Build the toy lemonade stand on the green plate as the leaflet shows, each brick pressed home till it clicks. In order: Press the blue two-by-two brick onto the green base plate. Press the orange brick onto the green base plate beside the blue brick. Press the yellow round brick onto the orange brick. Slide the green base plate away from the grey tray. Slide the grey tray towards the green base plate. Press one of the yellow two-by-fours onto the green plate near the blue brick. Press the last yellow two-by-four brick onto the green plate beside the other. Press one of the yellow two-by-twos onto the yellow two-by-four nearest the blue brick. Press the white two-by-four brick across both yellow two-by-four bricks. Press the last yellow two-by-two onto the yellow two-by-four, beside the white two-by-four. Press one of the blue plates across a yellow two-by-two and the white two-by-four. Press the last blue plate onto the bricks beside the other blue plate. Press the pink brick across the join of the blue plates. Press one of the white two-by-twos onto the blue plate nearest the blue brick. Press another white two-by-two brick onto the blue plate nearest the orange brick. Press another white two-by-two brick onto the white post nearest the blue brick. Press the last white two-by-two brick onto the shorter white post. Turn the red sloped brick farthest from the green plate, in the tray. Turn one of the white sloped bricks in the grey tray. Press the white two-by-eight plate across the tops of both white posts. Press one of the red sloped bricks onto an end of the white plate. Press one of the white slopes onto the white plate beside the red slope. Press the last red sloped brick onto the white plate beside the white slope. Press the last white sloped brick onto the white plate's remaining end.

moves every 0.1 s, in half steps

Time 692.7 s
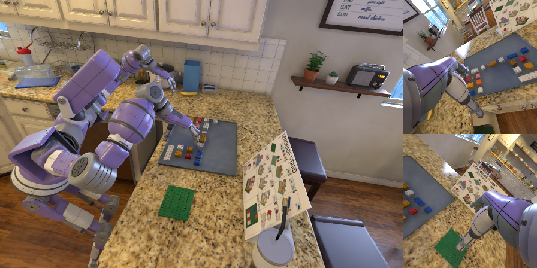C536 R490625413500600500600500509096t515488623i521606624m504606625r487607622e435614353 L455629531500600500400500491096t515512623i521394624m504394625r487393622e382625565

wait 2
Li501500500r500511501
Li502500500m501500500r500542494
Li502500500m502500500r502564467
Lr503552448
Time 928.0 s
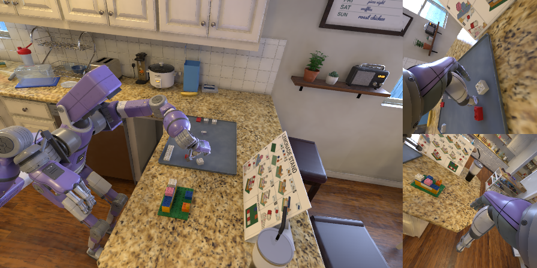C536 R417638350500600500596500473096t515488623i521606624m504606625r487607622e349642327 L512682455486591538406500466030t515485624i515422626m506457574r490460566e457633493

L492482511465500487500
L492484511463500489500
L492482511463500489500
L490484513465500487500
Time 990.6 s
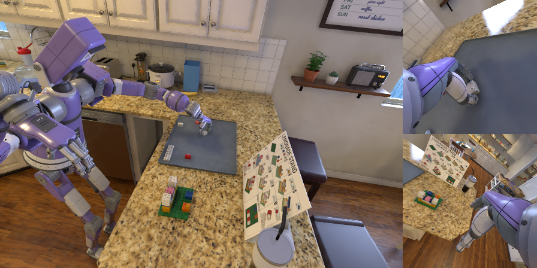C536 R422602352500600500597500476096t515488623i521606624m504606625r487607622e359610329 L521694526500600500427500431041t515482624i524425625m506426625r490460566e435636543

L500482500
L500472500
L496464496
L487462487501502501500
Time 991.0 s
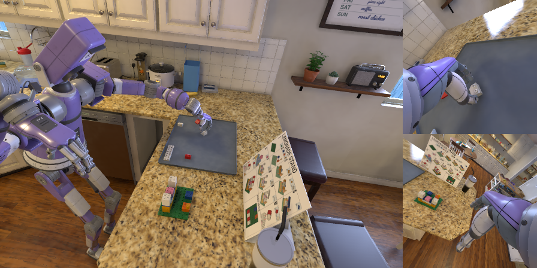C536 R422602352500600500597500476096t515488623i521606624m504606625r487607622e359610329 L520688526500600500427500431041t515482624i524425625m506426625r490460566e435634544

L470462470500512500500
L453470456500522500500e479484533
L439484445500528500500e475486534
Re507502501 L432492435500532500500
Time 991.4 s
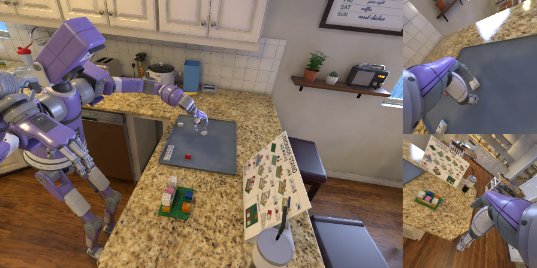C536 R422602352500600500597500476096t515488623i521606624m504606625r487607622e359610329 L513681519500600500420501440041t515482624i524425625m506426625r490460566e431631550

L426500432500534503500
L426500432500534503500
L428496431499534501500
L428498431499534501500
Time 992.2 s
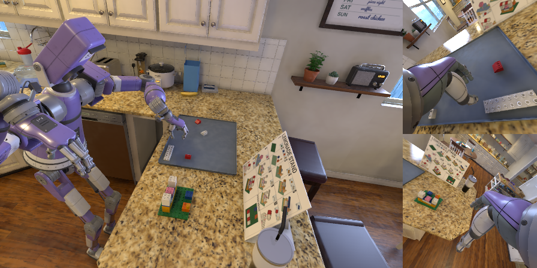C536 R422602352500600500597500476096t515488623i521606624m504606625r487607622e360611329 L479680488501600500401501489041t515482624i524425625m506426625r490460566e426631555

L443500447501526501500
L453498456500522503500
L462498465499518501500
L473498473500512500500
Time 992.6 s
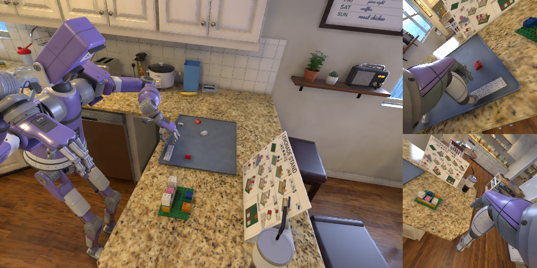C536 R422602352500600500597500476096t515488623i521606624m504606625r487607622e360611329 L468679478501600500400501507041t515482624i524425625m506426625r490460566e427633554

L486500486500506500500
L496500496
hold
hold
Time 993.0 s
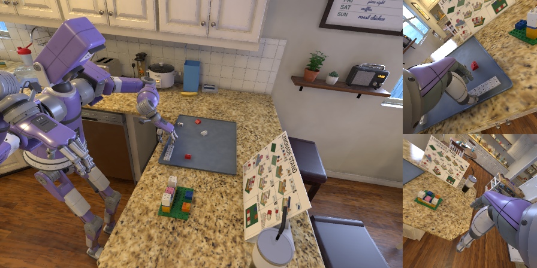C536 R422602352500600500597500476096t515488623i521606624m504606625r487607622e360611329 L466679476501600500400501509041t515482624i524425625m506426625r490460566e428633553

L507512496t500497500i500503500m500502500
L514524491499502501500t500492500i500509500m500508500
L516536490t500488500i500512500m500511500
L516542490t500489500i500511500m501511500e506512489
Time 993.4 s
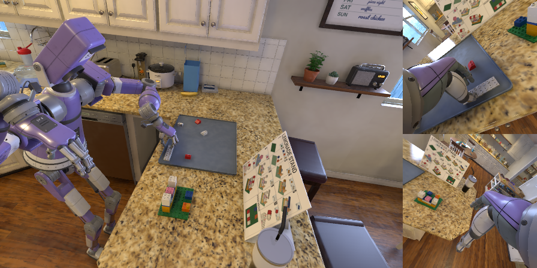C536 R423602352500600500597500476096t515488623i521606624m504606625r487607622e360611329 L469685474500600500401500510023t515473624i524435626m506434625r490460566e428636551

L508540494500500500500t500496500i500506500m501505500
L503536497t500497500i500503500m500504500
L500528500t500498499i500503499m500501499
L500520500t501487496i499507498m499506498r500500498
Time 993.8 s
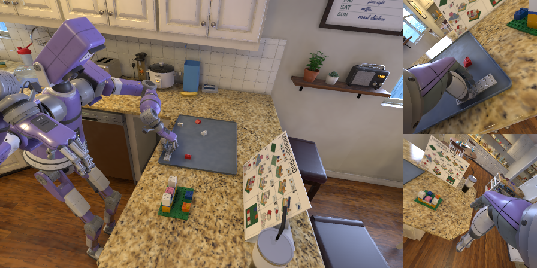C536 R422602352500600500597500476096t515488623i521606624m504606625r487607622e360611329 L470692473500600500401500510013t516468624i524440625m506439624r490460566e428638550

L500510500t500499500i500501500m500501500r500500501
L500506500t500492498i499504499m500504500r500500499
L508506500t501486495i499507497m500505498r500500497
L518506499t501487496i499506498r500500497
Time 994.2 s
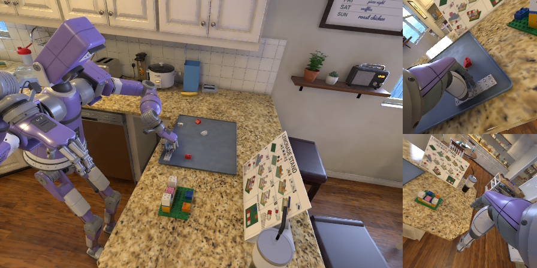C536 R422602352500600500597500476096t515488623i521606624m504606625r487607622e360611329 L471693473500600500401500510005t515464623i523443624m506445623r490460563e428639550

L528506497t501490497i499504499m500501500r500500497
L533506496t502495498i499502499m500497501r500500497
L528506497t502498499i500501500m500496502
L521506498t503500500i500499500m500496502r500500497
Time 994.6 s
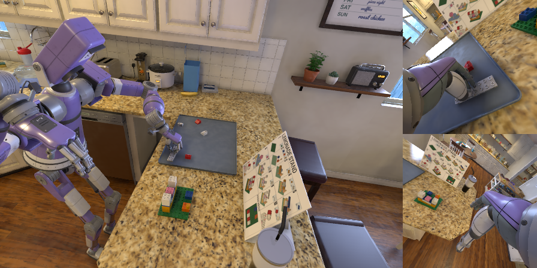C536 R422602352500600500597500476096t515488623i521606624m504606625r487607622e360611329 L477693472500600500401500510006t514465623i523444624m506444623r490460560e430639548

L513504499t502500500r500499498
Lm500497501
Lr500499500
L501504501t501498499i500500501
Lt501496499m500498501
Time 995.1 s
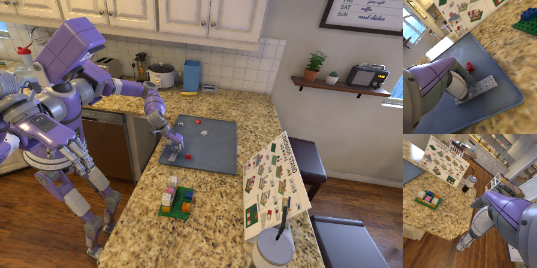C536 R422602352500600500597500476096t515488623i521606624m504606625r487607622e360611329 L478693472500600500401500510007t514465623i523444624m506443623r490459559e430639547

Lt501498500i500498501m500497502r500500502
L500502500t501503501i501494501m500494502r500501505
Lt501506501i501491501m501492502r500501506
L500500500i501491501m501492502r500501505
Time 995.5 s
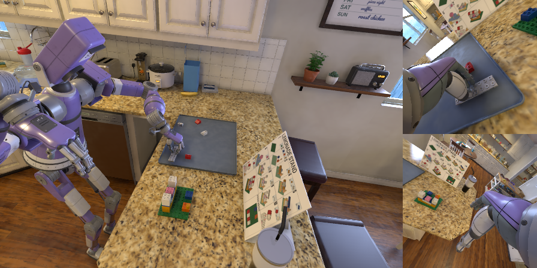C536 R422602352500600500597500476096t515488623i521606624m504606625r487607622e360611329 L478692472500600500401500510012t515468624i524439625m506441623r490459563e430639547

L500498500m501492502
L500492500i500498500m500497501
L500482500
L500472500m500501500
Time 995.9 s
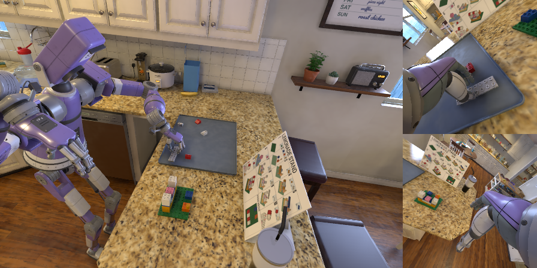C536 R422602352500600500597500476096t515488623i521606624m504606625r487607622e360611329 L479691472500600500401500510022t515471624i524434626m507434626r490460566e431638547

L500468500
L501466501
L500466500e506480503
L500468500
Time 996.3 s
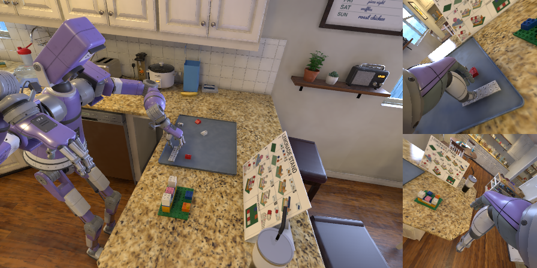C536 R422602352500600500597500476096t515488623i521606624m504606625r487607622e360611329 L479683472500600500401500510022t515472624i524434625m507435626r490460566e432635548

L500480500
hold
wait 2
Lt500501500i500498500
Lt500510502i499489502m499508494
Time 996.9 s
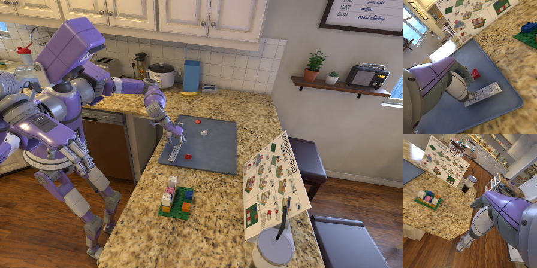C536 R422602352500600500597500476096t515488623i521606624m504606625r487607622e360611329 L479681472500600500401500510022t515472624i524434625m507435626r490460566e432634548

Lt499524502i497474502m498521476
Lt499534500i494469500m499522459
Lt500531497i495472496m500512462
Li494485496m501501475
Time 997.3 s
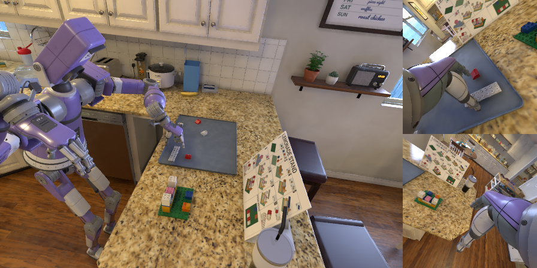C536 R422602352500600500597500476096t515488623i521606624m504606625r487607622e360611329 L479681472500600500401500510060t514504625i519401626m505458586r490460566e432634548

Lm501499489
Lm501500495
Lm500500497
L496506504500502500500t500495501i500506501
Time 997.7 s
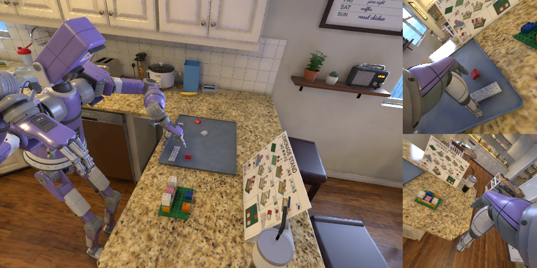C536 R422602352500600500597500476096t515488623i521606624m504606625r487607622e360611329 L478681472500600500401500510071t515512623i515396624m506457575r490460566e432634548

L486514511500506500500t500489501i500512501
L482520516500510500500t500485501i500512500
L482524516500510500500t500487497
L486522511500506500500t500489491i500507490
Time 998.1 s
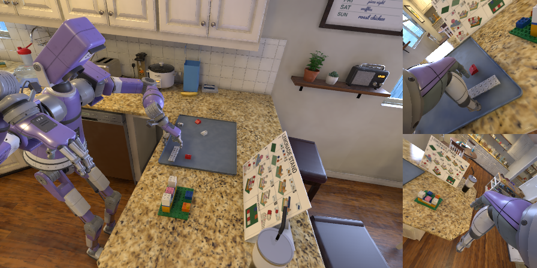C536 R422602352500600500597500476096t515488623i521606624m504606625r487607622e360611329 L475685475500600500401500516049t515497624i515410625m506456574r490460566e428634552

Lt500487483i500511483
Lt501491486i501511484
Lt500493492i500507492
Lt500494498i500504500m500500499r500500499
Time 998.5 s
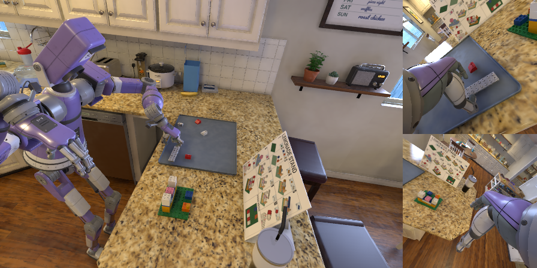C536 R422602352500600500597500476096t515488623i521606624m504606625r487607622e360611329 L474686476500600500401500517029t516484608i516423608m506456574r490460566e427635552

Lt501487497i502511498m500500497r500500497
L504508496t500498498i500501498m500500501r500500501
L514524489t500501499i500500498m500500501r500500501
L518540484t500505500i499495500r500500502
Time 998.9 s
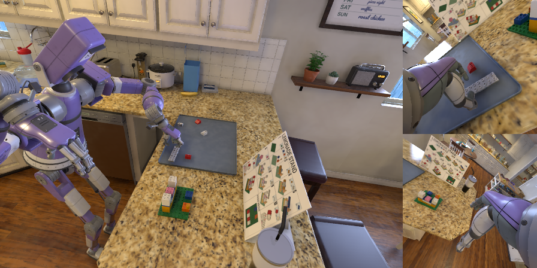C536 R422602352500600500597500476096t515488623i521606624m504606625r487607622e360611329 L476688474500600500401500517021t516478606i517428607m506456574r490460566e428636551

L514550489500502500500
L507548496
L503540500
L500526500
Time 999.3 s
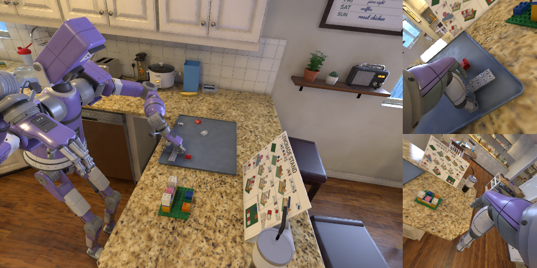C536 R422602352500600500597500476096t515488623i521606624m504606625r487607622e360611329 L478699473499600500402499518025t517480606i516425607m506456574r490460566e429641548

L500510500
hold
L499504499
Li500499501
Lt500496500i500504501
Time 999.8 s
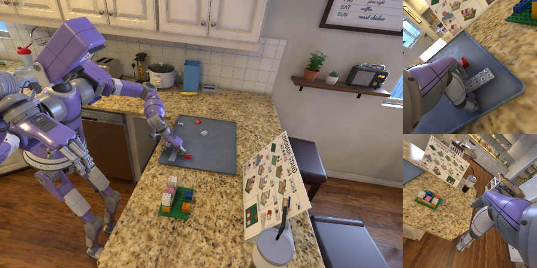C536 R422602352500600500597500476096t515488623i521606624m504606625r487607622e360611329 L478699473500600500402500518024t516481606i517426607m506456574r490460566e428641548

hold
hold
Lt500498500i500504501
Lt501497500i501504501
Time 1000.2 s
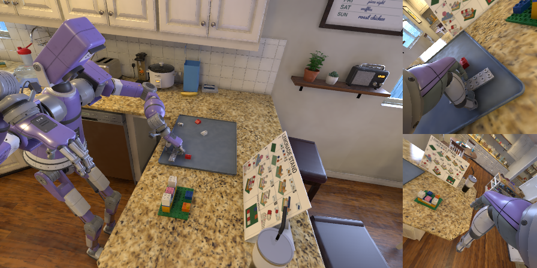C536 R422602352500600500597500476096t515488623i521606624m504606625r487607622e360611329 L478699473500600500402500518019t516477606i517430607m506456574r490460566e428641548

Li501504501
Lt500501500i500500501
Lt500498499i500503499m500500499r500500499
Lt500494498i501506498m500500497r500500497
Lt500491498i501508497
Lm500500497r500500497
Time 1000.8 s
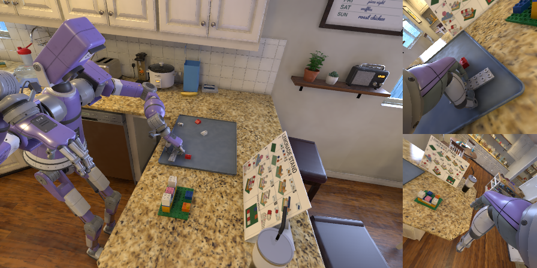C536 R422602352500600500597500476096t515488623i521606624m504606625r487607622e360611329 L478699473500600500402500518016t517475606i518432607m506456572r490460564e428641548

Lt500491497i501510497m500500497r500500497
Lt501491497m500500497
Lm500500497r500500497
hold
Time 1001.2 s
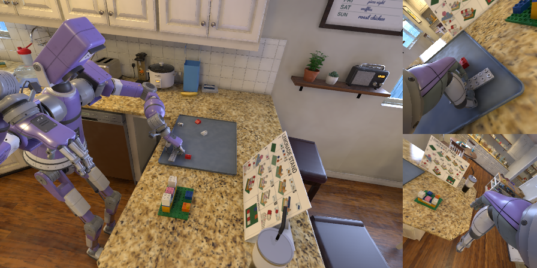C536 R422602352500600500597500476096t515488623i521606624m504606625r487607622e360611329 L478699473500600500402500518015t517475606i517432607m506456568r490460561e428641548

Lm501500497r500499497
hold
Lm500500497r500499498
L499496501
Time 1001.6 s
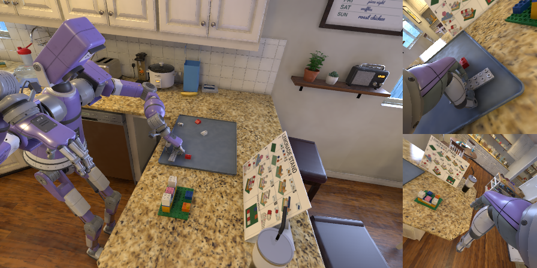C536 R422602352500600500597500476096t515488623i521606624m504606625r487607622e360611329 L478699473500600500402500518015t517475606i517432607m507456565r490459557e428641548

L499482501m500499498r500499499e503486503
L501460496e508478500
L501442484
L501440462499498501500r500499499
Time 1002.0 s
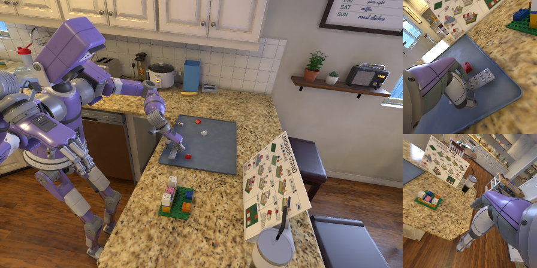C536 R422602352500600500597500476096t515488623i521606624m504606625r487607622e360611329 L478691471500600500402500518016t517475607i517433608m507455563r490458556e430638548

L503442438497498500500
L504448417497498500500
L504456405497498500500e551496418
L504460402
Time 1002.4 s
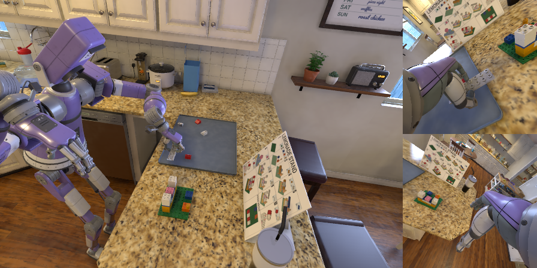C536 R422602352500600500597500476096t515488623i521606624m504606625r487607622e360611329 L478681457500600498401500516016t517475607i517433608m507455563r490457556e439637534

L505462404497498500500
L504466402496498501500
L504474402e525490409
L504480400497500500500e519488404
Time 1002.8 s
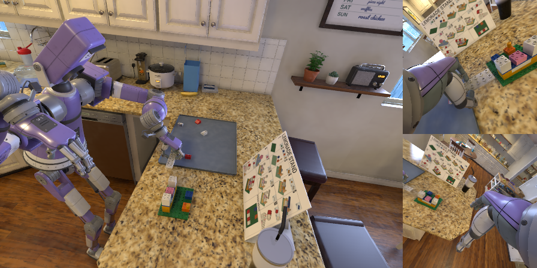C536 R422602352500600500597500476096t515488623i521606624m504606625r487607622e360611329 L479673433499600496401499515016t517475607i517433608m507455563r490457556e447635513

L502490398496498499500e511494404
L504496400496498499500e504496405
L504498405497498500500e497496410
L504500414497498500500e493494419
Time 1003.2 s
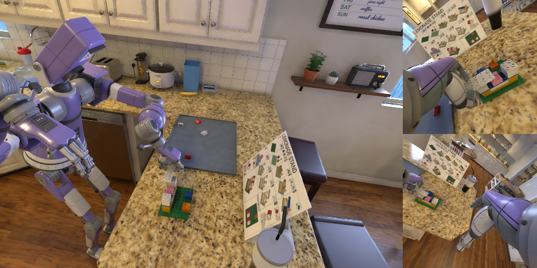C536 R422602352500600500597500476096t515488623i521606624m504606625r487607622e360611329 L480671411498600494401499514016t517475607i517433608m507455563r490457556e448634492

L504502425496500499500
L503508443496500499500
L501512459
L500512475
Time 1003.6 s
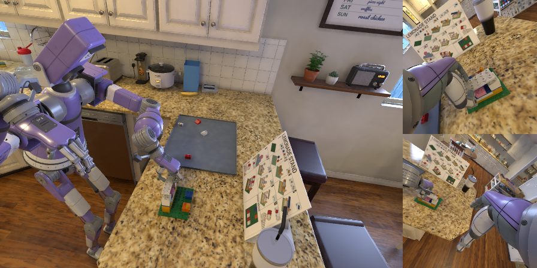C536 R422602352500600500597500476096t515488623i521606624m504606625r487607622e360611329 L481673397498600492401499513016t517475607i517433608m507455563r490457556e445634479

L501506490
L501502499
hold
hold
L500508500500502500500
